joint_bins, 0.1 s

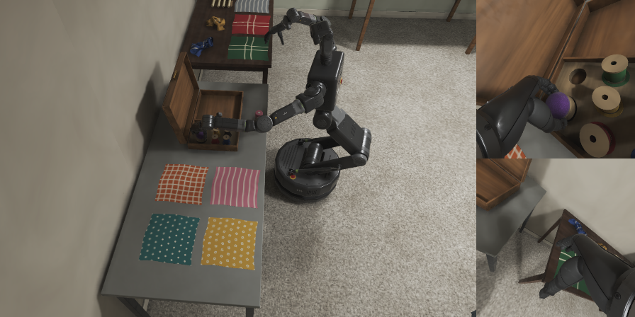R joints 92 75 -53 124 -95 88 -143, 421 -301 1042, 0 1 -100, 98 17 0, 96, tips 15 -12 123, 21 106 124, 4 106 125, -13 107 122, -28 104 102. L joints 77 47 -36 37 77 -73 -47, 635 515 864, 0 0 -100, -90 43 0, 56, tips 15 -11 124, 24 -82 126, 6 -81 125, -10 -43 56, -22 -42 51. Torso joints 213. Base. Camera -55 1702 2336, 22 -58 -78, -94 -34 -2

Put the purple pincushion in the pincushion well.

128 128 128 128 128 128 128 255 128 128 128 128 128 128 128 128 128 128 128 128 128 128 128 128 128 128 127 128 129 127 109 128 128 128 128 128 128 128 128 128 128 128 128 128 128 128 128 128 128 128
